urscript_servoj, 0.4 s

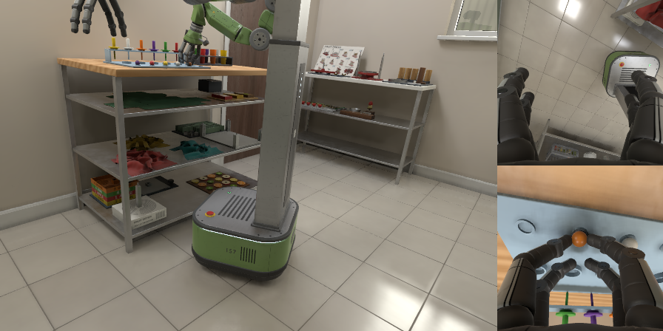R joints -7 -30 37 112 129 125 65, 420 -187 893, 33 -8 -94, 24 97 0, 16, tips 18 -17 147, 18 16 147, -18 13 147, -18 -13 147. L joints 51 -22 91 47 113 157 152, 333 505 987, 0 0 -100, 0 -100 0, 126, tips 18 74 147, 18 -74 147, -18 -74 147, -18 74 147. Torso joints 734. Base. Camera -342 1299 962, 25 -91 -34, -95 -29 7
servoj([-0.1190, -0.5201, 0.6477, 1.9515, 2.2562, 2.1770, 1.1278]) # right
rq_move(222) # right
set_thumb([0.018, -0.017, 0.147]) # right
set_index([0.018, 0.016, 0.147]) # right
set_middle([-0.018, 0.013, 0.147]) # right
set_ring([-0.018, -0.013, 0.147]) # right
servoj([0.8831, -0.3837, 1.5882, 0.8183, 1.9638, 2.7326, 2.6516]) # left
rq_move(0) # left
set_thumb([0.018, 0.074, 0.147]) # left
set_index([0.018, -0.074, 0.147]) # left
set_middle([-0.018, -0.074, 0.147]) # left
set_ring([-0.018, 0.074, 0.147]) # left
set_torso([0.734])
set_base([0.000, 0.000, 0.0000])

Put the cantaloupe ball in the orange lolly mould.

rq_move(255) # right
set_thumb([0.018, -0.011, 0.145]) # right
set_index([0.018, 0.006, 0.144]) # right
set_middle([-0.018, 0.005, 0.144]) # right
set_ring([-0.018, -0.005, 0.144]) # right
set_base([0.000, 0.000, -0.0001])
